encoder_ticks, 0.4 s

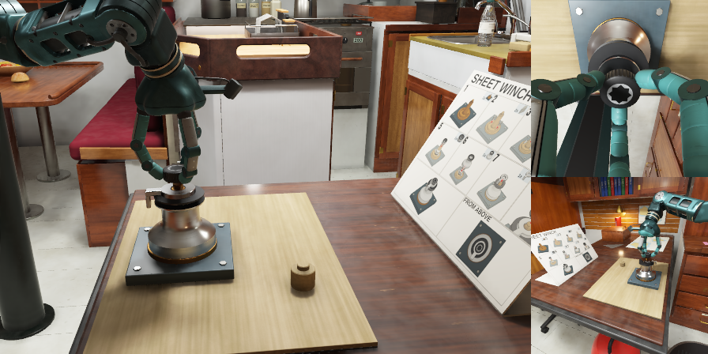R joints 22 13 90 41 -101 97, 453 -73 162, 0 0 -100, -35 -94 0, 35, tips 0 -25 152, 24 14 152, -22 12 153. Torso joints 837. Base. Camera 630 -761 417, -5 93 -36, 100 6 -1
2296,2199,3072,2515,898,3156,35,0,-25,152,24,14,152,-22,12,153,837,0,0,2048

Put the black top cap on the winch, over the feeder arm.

2292,2200,3069,2509,900,3157,20,0,-15,148,14,7,148,-11,3,148,837,0,0,2048
